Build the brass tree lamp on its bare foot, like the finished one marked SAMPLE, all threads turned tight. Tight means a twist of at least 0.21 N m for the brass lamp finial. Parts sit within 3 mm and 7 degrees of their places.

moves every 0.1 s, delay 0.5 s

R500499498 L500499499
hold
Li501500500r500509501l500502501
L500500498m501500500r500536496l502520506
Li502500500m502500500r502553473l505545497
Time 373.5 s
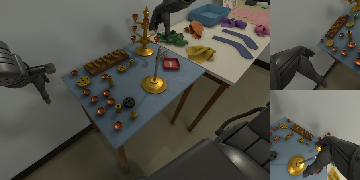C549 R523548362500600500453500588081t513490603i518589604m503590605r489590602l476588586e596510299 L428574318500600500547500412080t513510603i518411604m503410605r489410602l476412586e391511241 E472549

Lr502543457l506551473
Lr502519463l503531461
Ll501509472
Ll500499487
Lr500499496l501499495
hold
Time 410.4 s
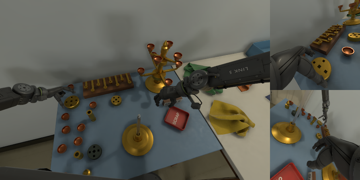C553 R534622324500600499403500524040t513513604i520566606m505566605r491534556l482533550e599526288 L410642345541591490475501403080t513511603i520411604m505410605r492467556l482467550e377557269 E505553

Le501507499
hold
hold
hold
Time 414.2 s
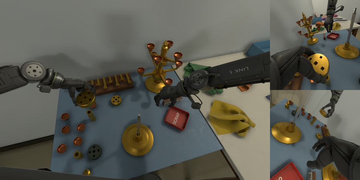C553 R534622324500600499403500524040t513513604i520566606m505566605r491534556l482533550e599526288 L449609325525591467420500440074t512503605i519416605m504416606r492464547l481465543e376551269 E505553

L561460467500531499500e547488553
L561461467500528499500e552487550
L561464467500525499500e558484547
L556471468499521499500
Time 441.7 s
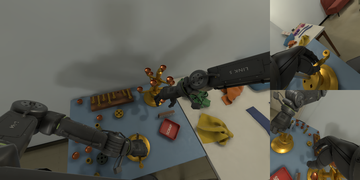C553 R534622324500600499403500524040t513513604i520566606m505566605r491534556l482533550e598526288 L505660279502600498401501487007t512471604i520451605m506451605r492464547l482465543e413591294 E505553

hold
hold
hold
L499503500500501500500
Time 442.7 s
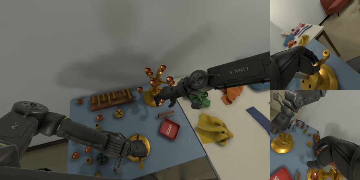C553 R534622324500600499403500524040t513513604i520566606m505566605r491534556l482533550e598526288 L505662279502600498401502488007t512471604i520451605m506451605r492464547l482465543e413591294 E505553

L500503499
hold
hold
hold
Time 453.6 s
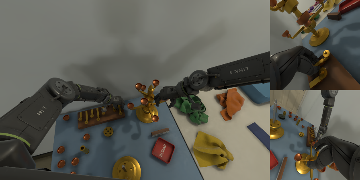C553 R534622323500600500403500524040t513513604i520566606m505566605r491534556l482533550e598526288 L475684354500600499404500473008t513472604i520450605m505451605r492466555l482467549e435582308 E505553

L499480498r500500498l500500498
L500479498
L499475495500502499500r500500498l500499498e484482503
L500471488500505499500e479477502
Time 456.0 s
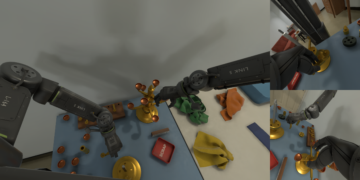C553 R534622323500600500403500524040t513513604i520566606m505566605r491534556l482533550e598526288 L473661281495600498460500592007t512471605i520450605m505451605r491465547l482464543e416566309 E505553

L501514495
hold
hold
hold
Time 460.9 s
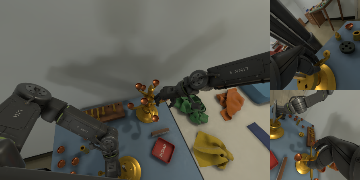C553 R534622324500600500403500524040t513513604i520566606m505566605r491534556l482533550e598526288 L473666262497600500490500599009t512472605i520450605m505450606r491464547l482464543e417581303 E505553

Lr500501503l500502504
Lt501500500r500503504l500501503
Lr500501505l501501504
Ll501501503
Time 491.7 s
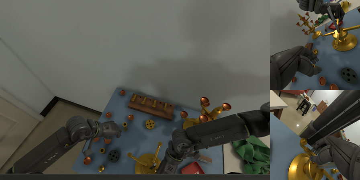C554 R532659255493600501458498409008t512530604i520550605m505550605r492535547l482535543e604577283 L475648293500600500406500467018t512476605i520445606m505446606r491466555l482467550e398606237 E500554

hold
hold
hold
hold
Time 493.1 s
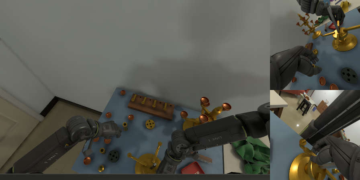C554 R531662255493600501458498409007t512529604i520549605m506549605r491536547l482535543e604579283 L475648293500600500406500467018t512476605i520445606m505446606r491466555l482467550e398606237 E500554

hold
hold
hold
hold
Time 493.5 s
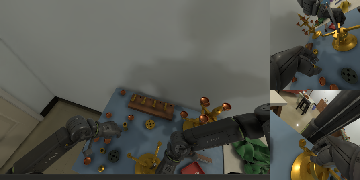C554 R531665256494600501456499410008t512529604i520549605m506549605r491536547l482535543e603581282 L475648293500600500406500467018t512476605i520445606m505446606r491466555l482467550e398606237 E500554

hold
Rt502512496m499495498
R500500499t501506498i499497499m499498499 L501502504498499499500t500505500i500495500m500495500
Rt499500500i500499500m501500500 L503507514494497498500t500510500i500490500m500489500
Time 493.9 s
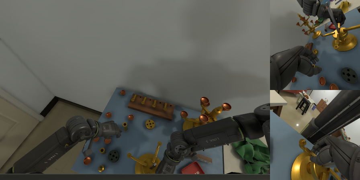C554 R531665255494600501456499410008t512529604i520549605m506549605r491536547l482535543e602581282 L475648293500600500406500467018t512476605i520445606m505446606r491466555l482467550e398606237 E500554

Rt500499500i500501500m501501500 L505513525487493495500t500512500i500488500m500488500
Rt500499500i500502500m500502500 L506519535480489491500
Rt500498500i500503500m500502500 L507522540474486487500
R500499499t500497500i500503500m500503500 L507524542471484484500
R500496499m500503500r500499501l500500501 L508525541470483482500
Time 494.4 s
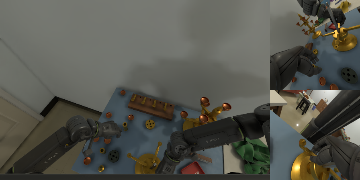C554 R531665255494600501456499410008t512529604i520549605m506550605r491536547l482535543e602581282 L475648293500600499406500467020t512477605i520444606m505445606r491466555l482467550e398606237 E500554

R500492498i500502500r500498503l501498502 L508528539471483481500
R500487499t501499500m499501500r500499505l500498504 L508531534474484482500
R500484499l500499503 L508532528479486484500
R502481503r500500502 L507531518485490488500
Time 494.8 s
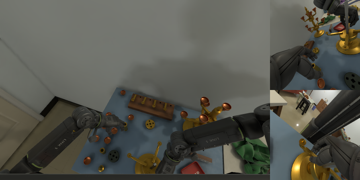C554 R531665256495600501456499410012t512527604i520552605m506552605r491536547l482535543e602581283 L477654302509598481410500457043t512488605i520433606m505433606r491466555l482467550e405611245 E500554

R504477510r500500502l501500501 L506527507491494493500
R509476522499503500500l501500501e512477500 L504519501
R514478537499510500500r500500502l500500501e517473496 L502511498
R519483549499517499500r500500502l500500501 L500505498500499500500
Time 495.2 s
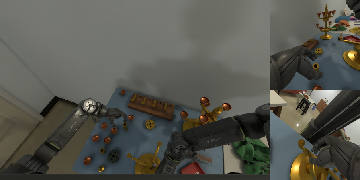C554 R531663255494600501456499410017t512524604i520554605m506554605r491534550l482533545e603580282 L481662314533582454419500442043t512489605i520432606m505433606r491466555l482467550e416615256 E500554

R522489558500523499500l500500501
R523493563500528499500l500500501
R522496565500532499500r500500501l500500501 L500499499
R521497566500535499500l501500501
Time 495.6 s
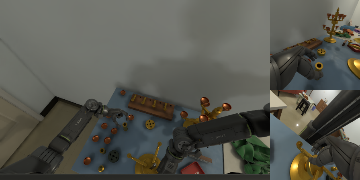C554 R533657258494600501456499410018t512524604i520554605m505554605r491534553l482533547e606576282 L483671318546571446424500435043t512489605i520432606m505433606r491466555l482467550e424616261 E500554

R518497567500537499500
R514497568500539498500
R509497569500540498500e497496506
R503497569500540499500
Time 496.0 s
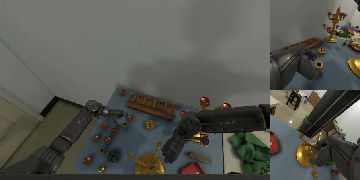C554 R539652275495600501437498422018t512524604i520554605m505554605r491534555l482533549e612568278 L483672318546571447425500434043t512489605i520432606m505433606r491466555l482467550e425616261 E500554

R496497569500539499500
R484502562499537499500
R469510552499535499500
R457519535500532500500
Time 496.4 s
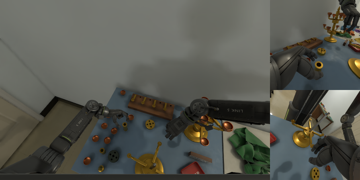C554 R546651297497600502412498453018t513524604i520554605m505554605r491534555l482533550e615565275 L483672318546571447425500434043t512489605i520432606m505433606r491466555l482467550e425616261 E500554

R451527517501528500500
R453527503501522500500e464505532
R459523494500516501500e473512519
R470516491500510501500e484519506
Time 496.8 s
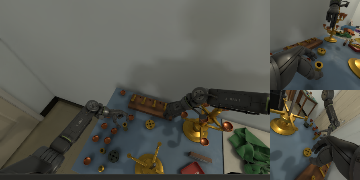C554 R546651319500600501400500495018t513524604i520554605m505554605r491534556l482533550e612565279 L483672318546571447425500434043t512489605i520432606m505433606r491466555l482467550e425616261 E500554

R482509493
hold
hold
hold
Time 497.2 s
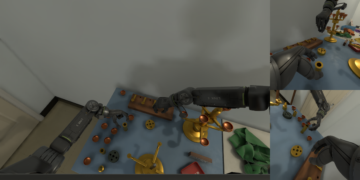C554 R533659328501600500404501527018t513524604i520554605m505554605r491534556l482533550e602567290 L483672318546571447425500434043t512489605i520432606m505433606r491466555l482467550e425616261 E500554

R499500498
hold
hold
hold
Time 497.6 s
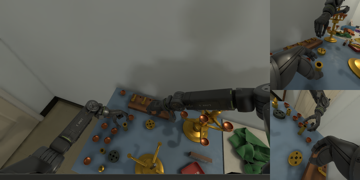C554 R526662327500600500407500536018t513524604i520554605m505554605r491534556l482533550e598572292 L483672318546571447425500434043t512489605i520432606m505433606r491466555l482467550e425616261 E500554

hold
hold
hold
R499500498
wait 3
L500505498
L501510497
L502514496
L503515496
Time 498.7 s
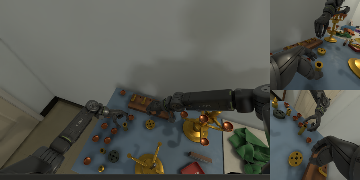C554 R525663326500600500407500536018t513524604i520554605m505554605r491534556l482533550e598572291 L483672318546571447425500434043t512489605i520432606m505433606r491466555l482467550e425616261 E500554

L503515496
L503514496
L502510496
hold
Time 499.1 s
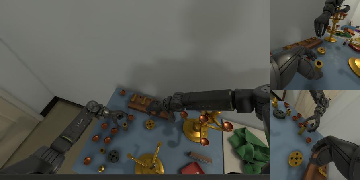C554 R525663326500600500407500536018t513524604i520554605m505554605r491534556l482533550e598572291 L484674318547571447425500434043t512489605i520432606m505433606r491466555l482467550e425616261 E500554

hold
hold
hold
Lt500496500i500503500m500504500
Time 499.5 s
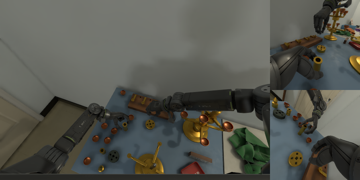C554 R525663326500600500407500536018t513524604i520554605m505554605r491534556l482533550e598572291 L484679317547571447425500434043t512489605i520432606m505433606r491466555l482467550e428617262 E500554

Lt500494500i500505500m500506500
Lt500494500i500505500m500506500
Lt500495500i500506500m500506500
Lt500495500i500506500m500506500
Lt500495500i500506500m500506500
Lt500495500i500506500m500501500
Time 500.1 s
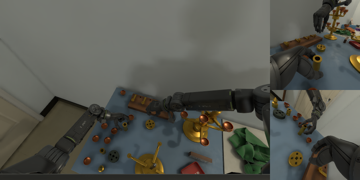C554 R525663326500600500407500536018t513524604i520554605m505554605r491534556l482533550e598572291 L485680316546571447425500434042t512488605i520433606m505433606r491466555l482467550e428617262 E500554

Lt500495499i500506499m500500499
Lt500500499i500505500
Lt501493498i499504499m500507498r500500499
Lt502484495i499508497m499510497r500500497l500500498
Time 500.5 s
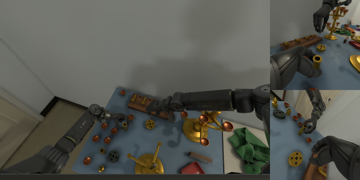C554 R525663326500600500407500536018t513524604i520554605m505554605r491534556l482533550e598572291 L485680316546571447425500434027t512481605i520441606m505441606r491466555l482467550e428617262 E500554

Lt502478493i498510496m499512496l501500498
L500498499
L500494500m500510496r500500498l501499498
L500489500r500500498
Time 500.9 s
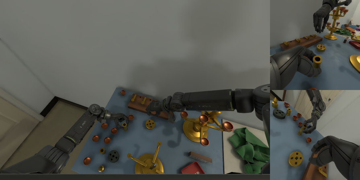C554 R525663326500600500407500536018t513524604i520554605m505554605r491534556l482533550e598572291 L485680316546571447425500434022t512478604i520445606m505442605r491466555l482467550e428617262 E500554

L500483499500501500500r500500498l500500498
L500479497
L503472493500504500500r500500498l500500498
L508464487500507499500
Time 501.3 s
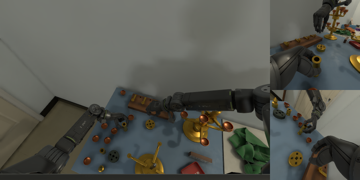C554 R525663326500600500407500536018t513524604i520554605m505554605r491534556l482533550e598572291 L485680316546571447425500434018t513477604i519447605m505445605r492466553l482467548e428617262 E500554

L514456479500512499500e480493499
L519449472500516499500r500499498l500499499e473486507
L523446466500520500500e469480518
L525445462500523500500e471476527
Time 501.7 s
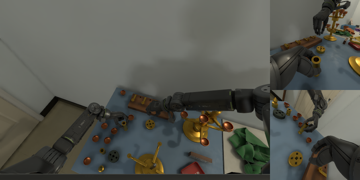C554 R525663326500600500407500536018t513524604i520554605m505554605r491534556l482533550e598572291 L485676316546571447424500435018t512477604i519447605m505445605r492466551l482467546e426617260 E500554

L526445460499525499500e477473535
L527446458499527499500e485471541
L528446457499528500500e494470546
L528447457499529500500e502469550
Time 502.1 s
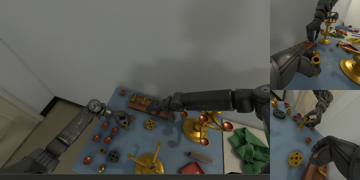C554 R525663326500600500407500536018t513524604i520554605m505554605r491534556l482533550e598572291 L488663311540571442418500443018t512477604i519447605m505445605r492466549l482466544e420615259 E500554

L528447456499528500500e510467553
L528448456499528500500e518465554
L529449456499527500500e525462554
L529450455499525500500e532458553
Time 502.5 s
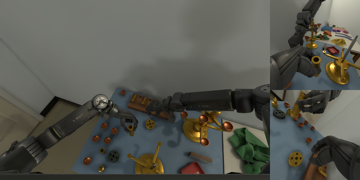C554 R525663326500600500407500536018t513524604i520554605m505554605r491534556l482533550e598572291 L496646299524572434406500466018t512477604i519447605m505445605r492465548l482465544e412607269 E500554

L529452455499523500500e537457549
L527457456500520500500e540465539
L523470461500515500500e538474528
L519484468500511500500e532483519
